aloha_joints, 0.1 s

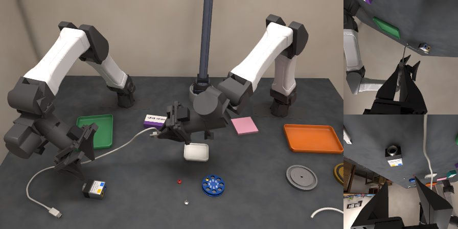R joints -13 32 72 83 49 -103, 463 -314 102, 7 65 -75, -100 6 -4, 68. L joints 39 23 94 7 41 -8, 368 -115 150, -6 -93 -36, 95 5 -30, 9. Camera 918 -33 725, -74 -7 -67, -9 100 0
[0.688, 0.399, 1.638, 0.124, 0.712, -0.138, 0.13, -0.230, 0.552, 1.248, 1.451, 0.862, -1.795, 0.90]

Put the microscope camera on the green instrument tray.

[0.688, 0.342, 1.723, 0.051, 0.727, -0.252, 0.00, -0.232, 0.642, 1.210, 1.460, 0.873, -1.811, 0.90]
